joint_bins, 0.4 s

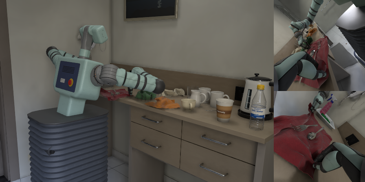R joints 77 46 -54 111 93 -74 28, 487 1 853, 1 3 -100, 35 94 3, 0, tips 12 31 105, 17 40 105, 3 40 106. L joints 42 111 -39 132 147 -44 -47, 380 260 873, 2 -8 -100, -25 96 -8, 0, tips 13 -31 106, 15 -39 104, 4 -36 105. Torso joints 146. Base. Camera -797 -1386 1259, 68 70 -20, 72 -70 2

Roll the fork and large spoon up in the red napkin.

132 127 129 123 133 127 125 0 128 128 128 128 128 128 128 128 128 128 129 128 129 129 129 126 0 128 128 128 128 128 128 128 128 128 128 128 128 128
